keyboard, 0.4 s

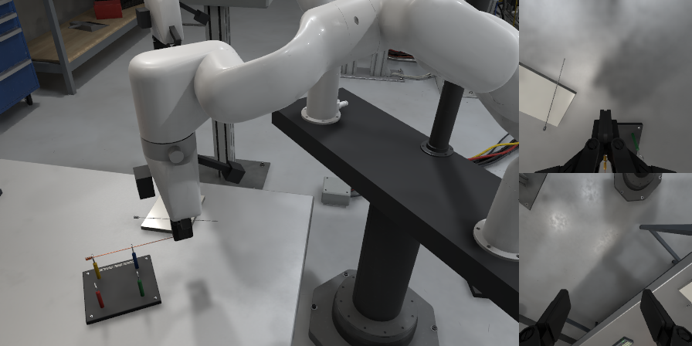R -214 374 993, 0 100 0, 50 0 -87, 89. L -126 478 527, 1 100 0, 36 0 -93, 0. Camera 553, 0 58 82, 100 0 0

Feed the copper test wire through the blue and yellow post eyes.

L> a1 f1
